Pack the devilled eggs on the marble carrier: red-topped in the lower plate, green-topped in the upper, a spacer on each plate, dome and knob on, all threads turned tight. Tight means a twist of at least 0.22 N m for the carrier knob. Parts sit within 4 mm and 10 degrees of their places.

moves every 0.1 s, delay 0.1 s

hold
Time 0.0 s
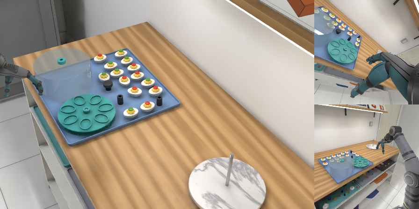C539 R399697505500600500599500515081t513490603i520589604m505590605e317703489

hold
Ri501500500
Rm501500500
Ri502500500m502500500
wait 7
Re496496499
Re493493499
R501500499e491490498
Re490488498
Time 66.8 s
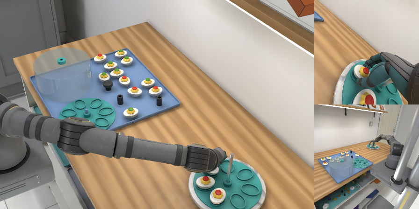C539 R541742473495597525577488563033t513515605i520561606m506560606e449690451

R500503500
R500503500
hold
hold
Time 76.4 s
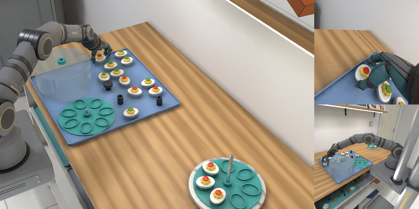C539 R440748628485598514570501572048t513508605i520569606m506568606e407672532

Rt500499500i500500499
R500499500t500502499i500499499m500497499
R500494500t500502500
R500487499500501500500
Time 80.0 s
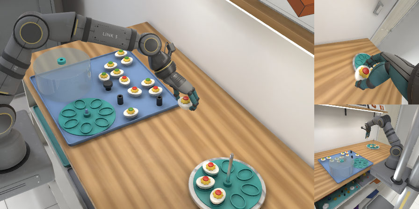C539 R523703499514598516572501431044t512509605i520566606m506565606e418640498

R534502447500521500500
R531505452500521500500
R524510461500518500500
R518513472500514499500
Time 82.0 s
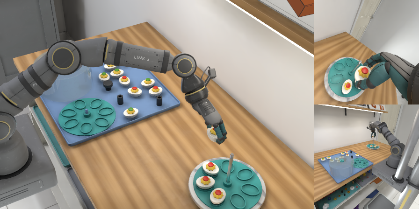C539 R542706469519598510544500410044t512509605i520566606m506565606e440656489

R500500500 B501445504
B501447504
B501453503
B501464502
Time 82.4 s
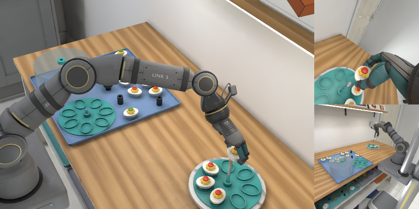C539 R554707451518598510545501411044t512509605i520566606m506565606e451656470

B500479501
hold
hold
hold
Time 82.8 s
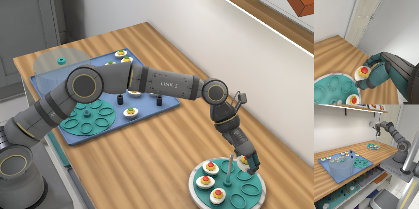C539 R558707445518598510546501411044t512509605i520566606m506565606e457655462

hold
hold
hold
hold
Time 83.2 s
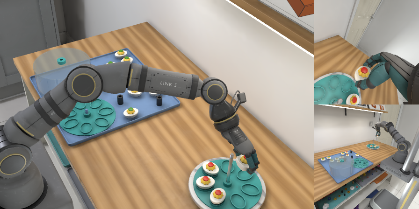C539 R558707445518598510546501411044t512509605i520566606m506565606e456656462

hold
hold
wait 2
R500510499502499497500
R500523498504499493500
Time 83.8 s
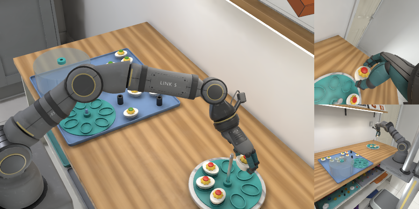C539 R558707445518598510546501411044t512509605i520566606m506565606e456656462

R499539497506498489500
R499551497507498487500
R498558497508498486500
R498560497509498486500
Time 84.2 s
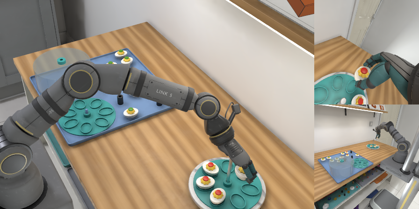C539 R558718444528595516547501412044t512509605i520566606m506565606e455654464

R498552497508498487500
R498541497507498489500
R499524498505499492500
R499512499
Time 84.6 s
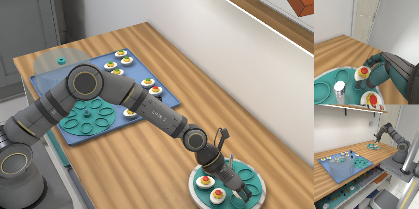C539 R558736444541588525550502413044t512509605i520566606m506565606e456658466

hold
R500501500500500500500
hold
hold
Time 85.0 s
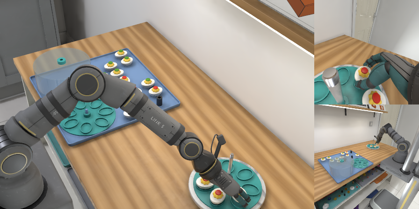C539 R558739444544585528550502413044t512509605i520566606m506565606e457659466

R501502500500500501500
R502505500499499502500
R502508500
R501508500500499502500
R500508500
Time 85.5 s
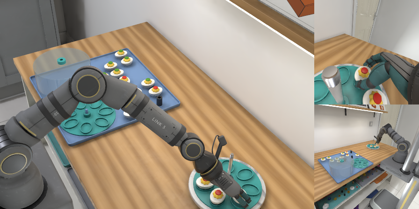C539 R558740444543586527551502414044t512509605i520566606m506565606e457660466

R500506500
R500504500
hold
hold
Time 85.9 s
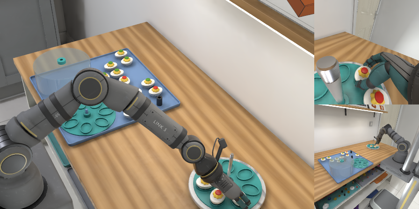C539 R558743444542587528551503414044t512509605i520566606m506565606e458661466

hold
Rt500501500i500500499m500500499
Rt500498500i500504500m500505500
Rt500495500i500508500m500510500
Rt500494500i500509500m500510500
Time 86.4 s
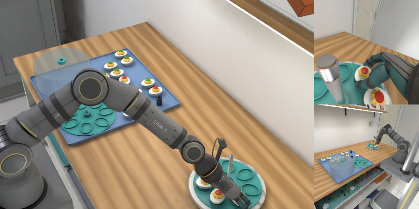C539 R558743444542587528551503414047t512508605i520568605m506567605e458661466

hold
hold
R500494500
R500487499
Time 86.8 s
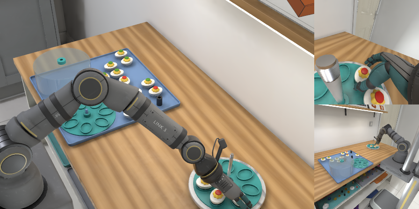C539 R558743444542587528551503414062t512502605i520576605m506576605e458661466

R498475499
R495465499499499500500
R489454501499495501500
R482447505498490502500
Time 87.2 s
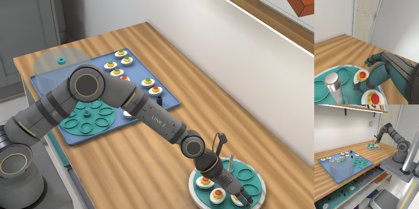C539 R558736444542587528551503414062t512502605i520576605m506577605e456657465

R476447512498484503500
R472452521497480504500
R471461528496478504500
R471469534496477504500
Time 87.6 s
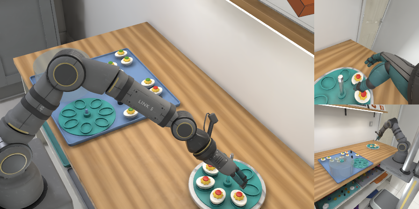C539 R550719447535588531564502423062t512502605i520577605m506577605e446643459

R471477538496476504500
R471482541496476504500
R471487543496477503500
R471490545496477503500
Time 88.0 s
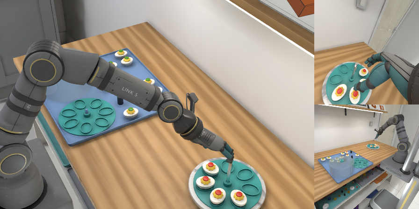C539 R540710460522591534582502443062t512502605i520577605m506577605e436634453

R472494547496477502500
R472496548495477502500
R472499549495477502500
R472501549495477501500
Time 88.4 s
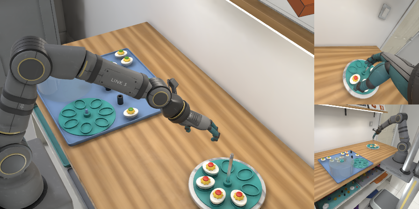C539 R530708475511593534594501466062t512502605i520577605m506577605e430631450

R473503550495477501500
R473504550495477501500
R473506551495477501500
R473507551496477500500
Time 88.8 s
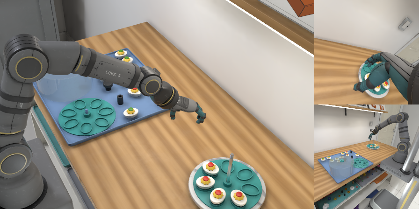C539 R520708492501596529600501493062t512502605i520577605m506577605e428630451

R473509552496477499500
R473510552496477499500
R473512552495477499500
R474513552495477499500
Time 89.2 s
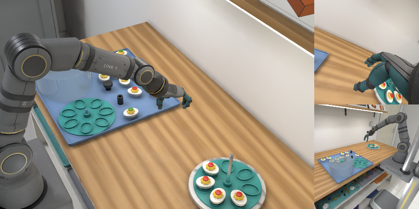C539 R510711509495597523598501520062t512502605i520577605m506577605e428631453

R474514552496477498500
R474515551496477498500
R474515551496477497500
R474517551496477497500
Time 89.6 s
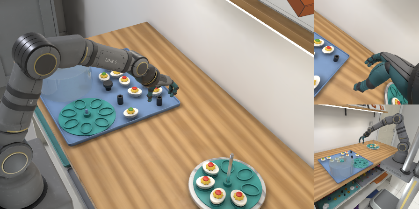C539 R501716527491598515589501545062t512502605i520577605m506577605e432634459

R475518550497478497500
R475519549497478497500
R475519548497478496500
R476520548497477496500
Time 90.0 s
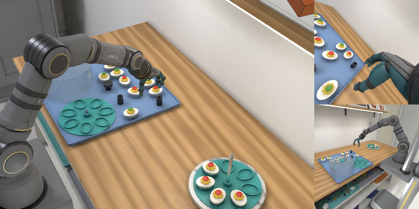C539 R492722544492599508574501567062t512502605i520577605m506577605e436639466

R477522546498477496500
R478523544498477496500
R479524541499477495500
R481525537499478495500
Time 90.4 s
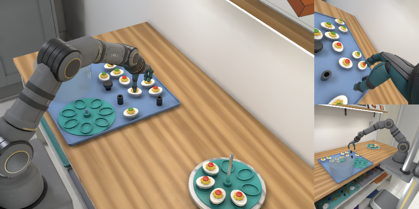C539 R484730560495600502553501585062t512502605i520577605m506577605e441648474

R485525529499481496500
R490523521500485497500
R495516511500491498500
R498508505
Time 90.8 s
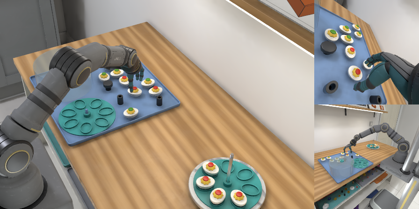C539 R479738571500600500532500595062t512502605i520577605m506577605e445658480

hold
hold
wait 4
R500499498
hold
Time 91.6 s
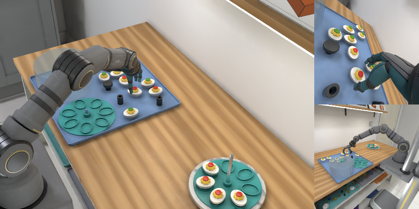C539 R478740572501600500529500596062t512502605i520577605m506577605e445660481

hold
R501499499
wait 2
R501502499t501504500i500495500m499495500
R500505499500499501500
R501507499t500504500i500495500m500495500
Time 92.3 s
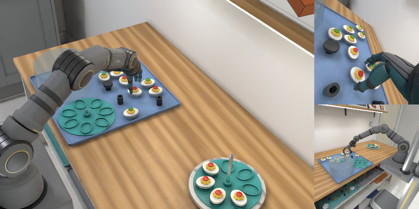C539 R478740572501600500529500596060t512502605i520575605m506576605e446660481

R501508499t500504500i500496500m500496500
R501508499t500501500i500499500m501500500
R500508499t500502500i500498500m500499500
R500508499i500499500
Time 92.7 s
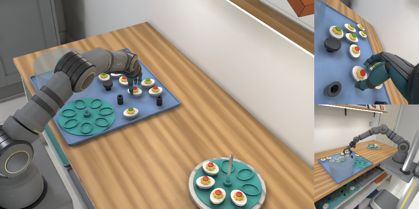C539 R478743572500600500528500596051t513507605i520570605m505570605e447661481

R500508499t500502500i500498500m500498500
R501508499t500502500
R501507499t500501500i500499500
R501505499i500501500
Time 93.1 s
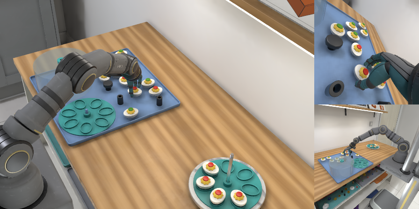C539 R478746572500600500528500596048t513509605i520568605m506569605e447663482

hold
hold
Rm500501500
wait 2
Rt500505500i500495500m500495500
hold
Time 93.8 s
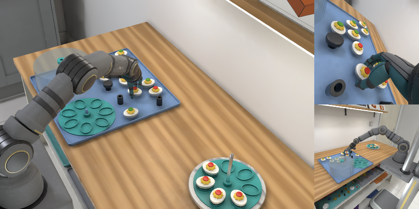C539 R478747572500600500528500596048t513509605i520569605m506570605e447663482

Rt500505500i500495500m500495500
Rt500504500i500496500m500496500
Ri500499500m500498500
Ri500499500m500498500
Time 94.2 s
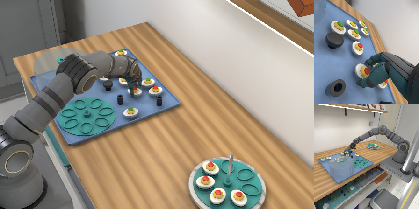C539 R478747572500600500528500596037t513514605i520563605m506564606e447663482

R500497499t500503500i500499500
R500492499i500498500m500498499
R501483498500501500500t500503499i500498500m500497499
R503473496500502500500t500503499
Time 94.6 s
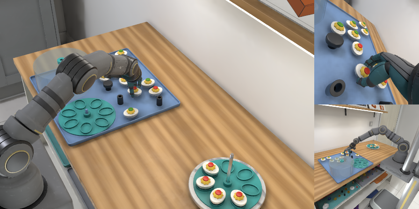C539 R478747572500600500528500596034t513516605i520562605m506563605e447663482

R509467488500507500500i500498500
R519465477500513500500
R528468465500518500500
R535474456500520500500
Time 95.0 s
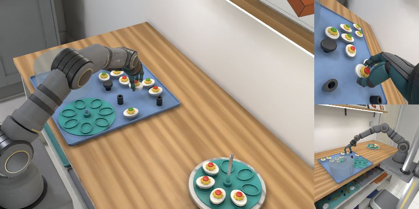C539 R481737569500600500535500594032t513516604i520561605m506562605e445656479

R538480452500521500500
R540485450500521500500t500501500
R541488449500521500500
R541491448500520500500
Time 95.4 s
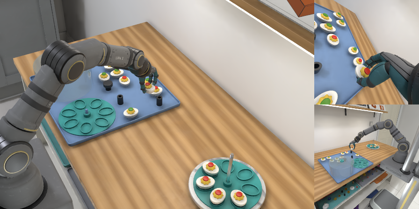C539 R493730554500600501556500583032t513516604i520561605m506562605e442647472

R542493448500520500500
R542495448500520500500m500499500
R541496448499519500500
R541497448499519500500
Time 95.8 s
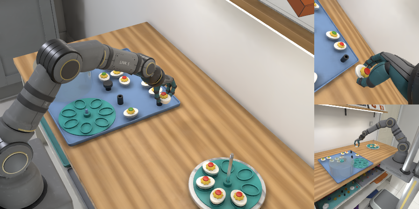C539 R507727536500600501574499567033t513516604i520561605m506561605e441643467

R541499448499519500500t500501500
R542501448500520500500
R541502448500519500500
R541503448500519500500
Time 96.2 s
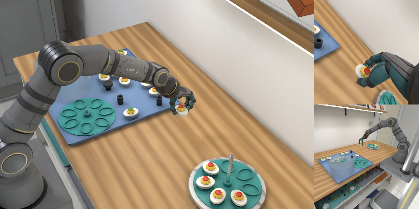C539 R521727519500600500587500549033t513515604i520561605m506562605e443643464

R541505448500520500500e515509493
R541506448500520500500
R541508449500520500500
R541510449500521499500
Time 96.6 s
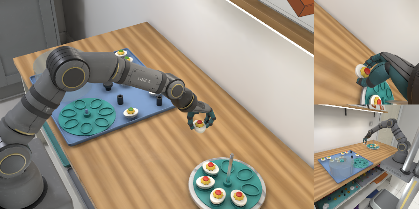C539 R535728501499600501596500528033t513515605i520561605m506562605e448646461

R539513452499521499500
R536516455499521499500
R530518463500518500500
R521520472500515500500
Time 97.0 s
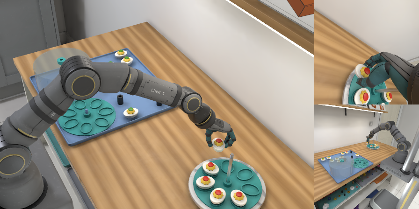C539 R549733485500600500600500503033t513515605i520561605m506562605e454652462

R513518483500510499500
hold
hold
hold
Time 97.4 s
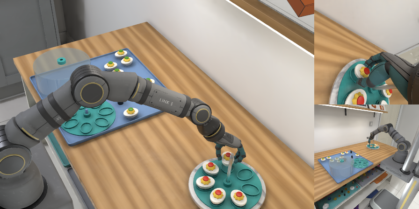C539 R554739478500600500599500489033t513515605i520561605m506562605e458659463

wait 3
R500500500
hold
hold
R500504499502499499500
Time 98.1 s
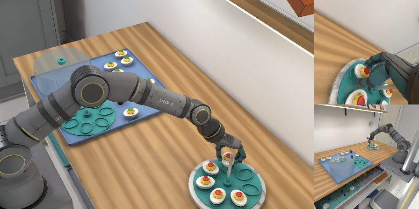C539 R554739478501600500599499489033t513515605i520561605m506562605e458659463

R501507498503498498500
R501509498503498497500
R501510499
R500509500502499499500
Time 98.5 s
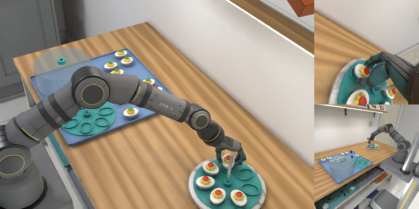C539 R555741477503600503600497491033t513515605i520561605m506562605e459659462

R500508499
R500505499
R500503499500500500500
R500501500
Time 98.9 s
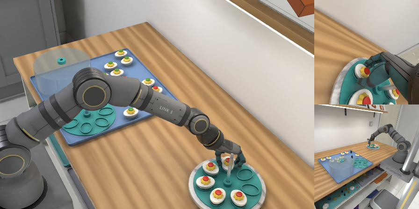C539 R555744477503600504600497492033t513515605i520561605m506562605e459660462

hold
hold
hold
Rt499500500i500502500m500501500
Rt500497500i500505500m500505500
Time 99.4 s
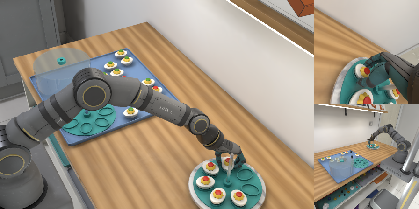C539 R555744477503600504600497491033t513515605i520561605m506562605e459660462

Rt500494500i500508500m500507500
Rm500506500
R500499500t500496500i500504500
R500493500
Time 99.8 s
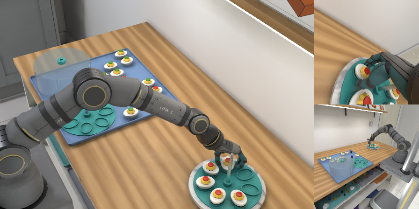C539 R555744477503600504600497491046t513510605i520569605m506569605e459660462

R500486500t500499500
R498476501
R495468505500499500500
R486465517501496500500
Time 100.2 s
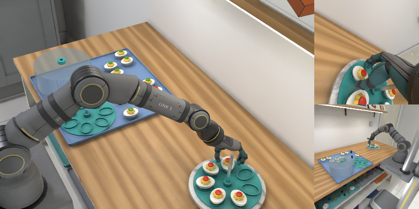C539 R554739478503600504600497491048t513509605i520569606m506569605e458658461

R476467531502493500500
R467473543502492501500
R462479549502492501500
R459485552502492501500
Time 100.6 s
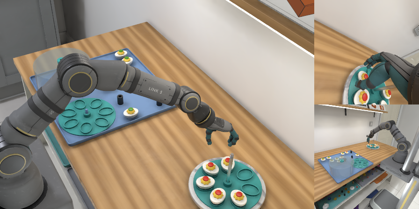C539 R546728488503600506600497499048t513509605i520570606m506569605e452650462

R457490553502492501500
R457493554502492501500
R457495554502492501500
R458497555503492501500
